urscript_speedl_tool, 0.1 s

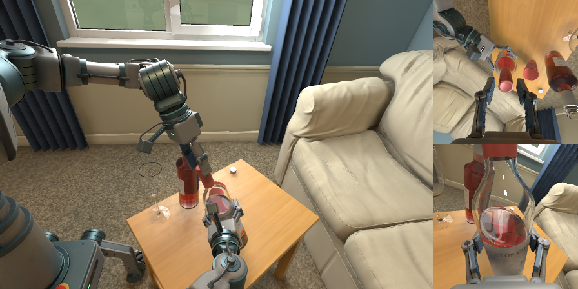R 37 525 405, -2 27 96, 92 -36 12, 72. L -28 366 408, 36 93 -11, -60 32 73, 44. Camera 1174, 2 59 81, 100 -4 0

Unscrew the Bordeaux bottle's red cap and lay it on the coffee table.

speedl(in_tool([0.000, 0.000, 0.000, 0.00, 0.00, 0.00]), a=5) # right
rq_move(89) # right
speedl(in_tool([0.001, 0.001, 0.020, 0.00, 0.00, 0.00]), a=5) # left
rq_move(138) # left
